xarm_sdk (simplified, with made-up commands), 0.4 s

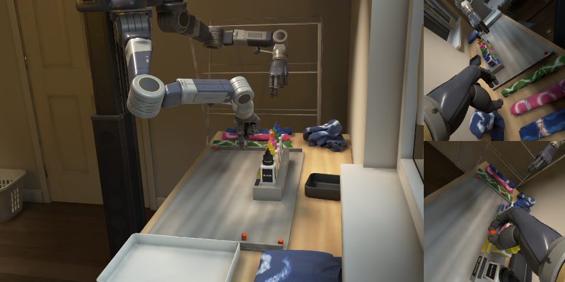R 400 -130 160, -1 -1 -100, 0 100 -1, 5, tips 15 36 124, 23 56 126, 6 55 125, -10 41 57, -22 41 52. L 464 348 227, 1 0 -100, 1 100 0, 37, tips 15 -21 124, 24 -73 125, 6 -73 125, -10 -40 66, -21 -39 59. Base. Camera 652 -1601 674, -22 92 -32, 97 22 -5
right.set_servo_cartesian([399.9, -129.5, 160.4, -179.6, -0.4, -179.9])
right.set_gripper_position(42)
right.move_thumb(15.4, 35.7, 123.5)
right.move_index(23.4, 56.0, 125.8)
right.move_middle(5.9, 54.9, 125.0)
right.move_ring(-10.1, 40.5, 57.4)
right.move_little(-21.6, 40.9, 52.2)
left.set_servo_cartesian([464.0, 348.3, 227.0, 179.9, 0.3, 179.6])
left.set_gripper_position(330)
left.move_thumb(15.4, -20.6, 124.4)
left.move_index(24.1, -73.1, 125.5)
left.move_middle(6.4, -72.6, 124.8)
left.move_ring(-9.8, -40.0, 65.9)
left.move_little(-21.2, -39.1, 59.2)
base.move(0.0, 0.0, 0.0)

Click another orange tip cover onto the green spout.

right.set_servo_cartesian([457.0, -41.7, 204.5, -179.8, -0.2, -180.1])
right.set_gripper_position(0)
right.move_thumb(16.0, 44.6, 121.0)
right.move_index(22.1, 49.7, 123.5)
right.move_middle(5.6, 50.7, 123.0)
right.move_ring(-10.0, 42.2, 56.2)
right.move_little(-21.8, 41.6, 50.7)
left.set_servo_cartesian([464.1, 348.7, 226.9, 179.9, 0.3, 179.7])
left.set_gripper_position(331)
left.move_thumb(15.2, -20.7, 124.4)
left.move_index(24.1, -72.7, 125.5)
left.move_middle(6.3, -72.7, 124.8)
left.move_ring(-9.9, -40.0, 65.6)
left.move_little(-21.1, -39.6, 59.4)
